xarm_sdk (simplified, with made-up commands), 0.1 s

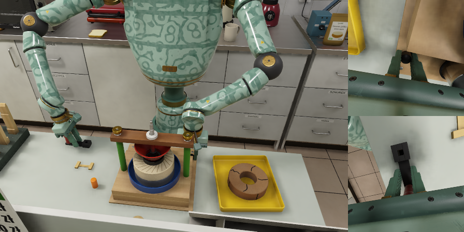R 345 -366 16, 1 25 -97, 100 -4 0, 21. L 377 113 23, 1 -1 -100, 1 -100 1, 20. Base. Camera 1104 135 790, -78 -10 -62, -12 99 0
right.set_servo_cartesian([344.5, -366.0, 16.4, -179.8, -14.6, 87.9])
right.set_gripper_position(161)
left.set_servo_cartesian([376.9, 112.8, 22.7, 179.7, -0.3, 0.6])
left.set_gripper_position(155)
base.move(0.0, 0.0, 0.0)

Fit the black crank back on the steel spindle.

right.set_servo_cartesian([344.8, -365.6, 26.9, -179.9, -14.6, 88.0])
right.set_gripper_position(0)
left.set_servo_cartesian([377.2, 113.1, 34.8, 179.7, -0.4, 0.6])
left.set_gripper_position(2)
